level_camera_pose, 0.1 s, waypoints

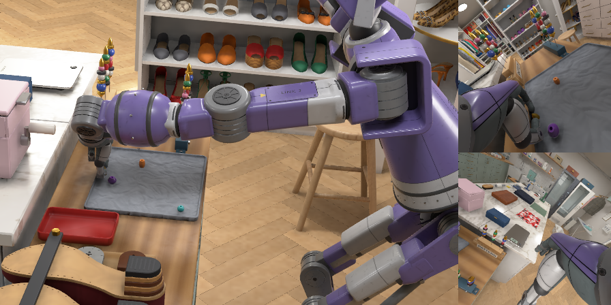R -40 459 1971, 0 100 0, -100 0 7, 96, tips 15 -12 123, 21 106 124, 4 106 125, -13 107 122. L -216 870 1543, 0 100 2, 2 2 -100, 8, tips 18 -30 106, 18 -63 108, 7 -43 74, -10 -40 66. Base. Camera 879, 4 46 89, 100 -9 0
R490615743500600500400500507096t500500500i500500500m500500500r500500500 L446718636500600502502502400008t500500500i500500500m500500500r500500500 B500500500

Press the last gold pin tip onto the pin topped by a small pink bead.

L446719636500600503502503400009t500499500i500499501m500499499
